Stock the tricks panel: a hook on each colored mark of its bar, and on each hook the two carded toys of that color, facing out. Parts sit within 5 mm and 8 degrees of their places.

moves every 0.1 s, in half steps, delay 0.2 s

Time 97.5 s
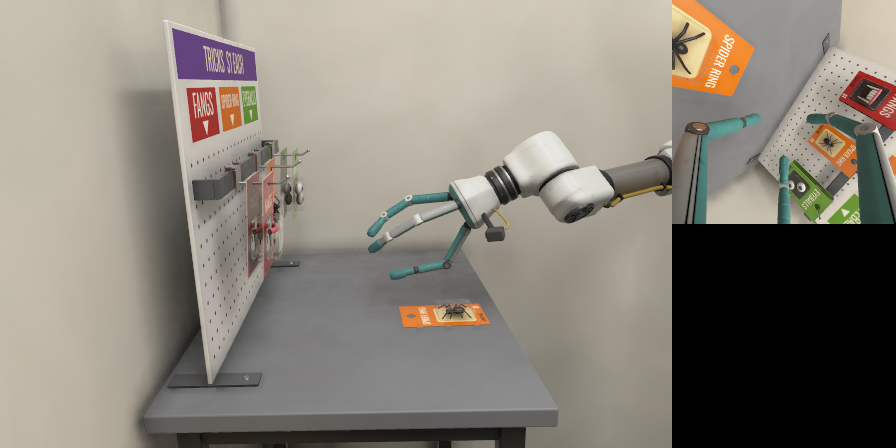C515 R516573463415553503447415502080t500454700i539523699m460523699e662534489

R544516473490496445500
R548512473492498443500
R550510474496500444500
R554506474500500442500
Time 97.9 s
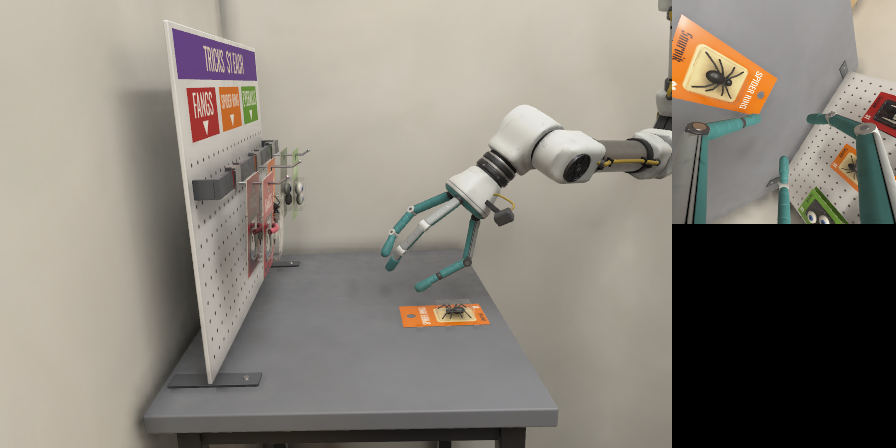C515 R523578459434575496425434504080t500454700i539523699m460523699e653535496

R554504474502500444500
R556500472506500444500
R556500474506500446500
R550498476508500450500
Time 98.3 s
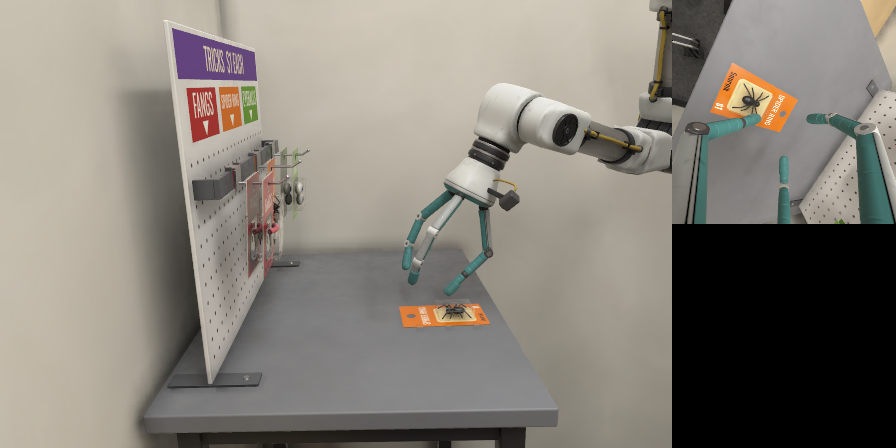C515 R531581456455589495411455505080t500454700i539523699m460523699e645537493

R541498481507500460500
R527498488506500472500
R517498493
hold
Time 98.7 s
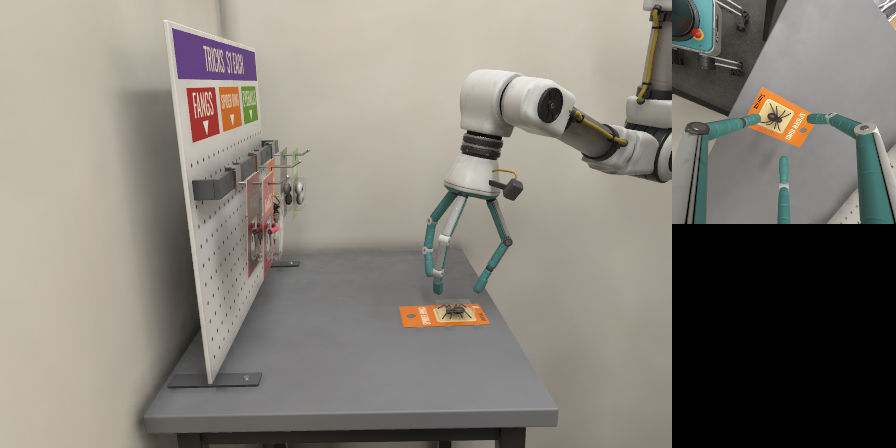C515 R541582452482598499402482503080t500454700i539523699m460523699e634539486

hold
hold
R502502500t500501500
R496520500501500492500t500505500i496497500m504498500
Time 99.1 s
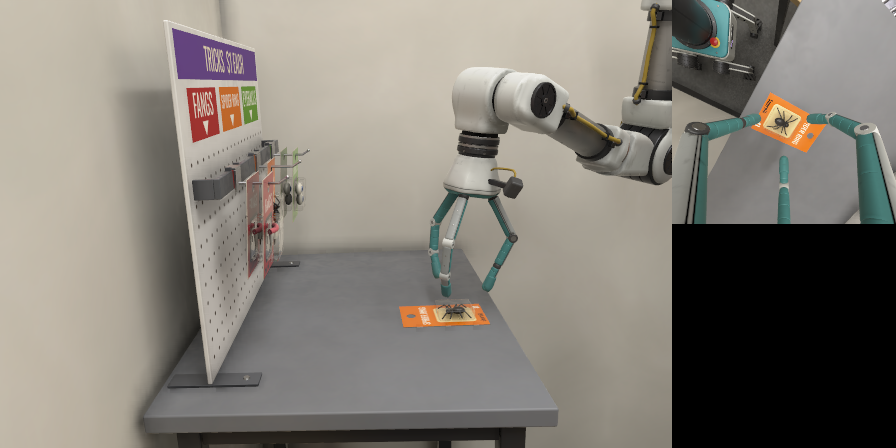C515 R543582452486599500401486503080t500454700i539523699m460523699e632539485

R492540499499500482500e464498495
R488556499500502476500t500504500m504498500e456498493
R490558499498500478500t500504500i496498500m505497500
R496544500499500484500t500508499i491495499m509495499
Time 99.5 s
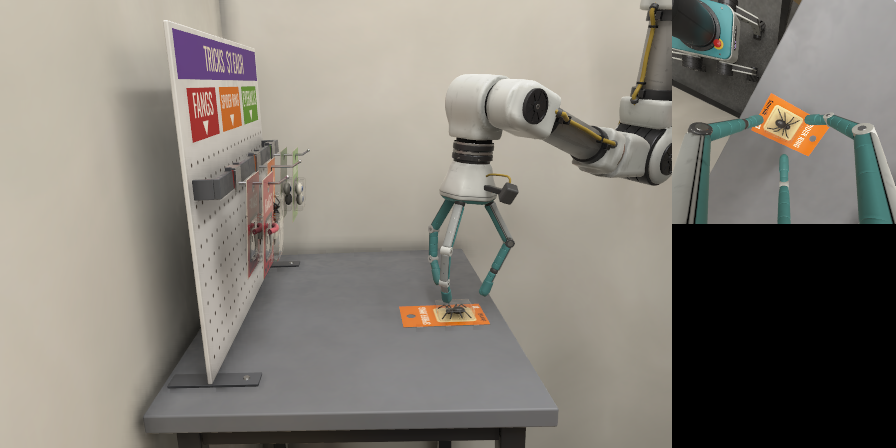C515 R542587452493600500400493503071t500458700i536521699m463521700e629539484

Rt500501500i500500501m501500500
Rt500498500m498501500
hold
Rt500498500
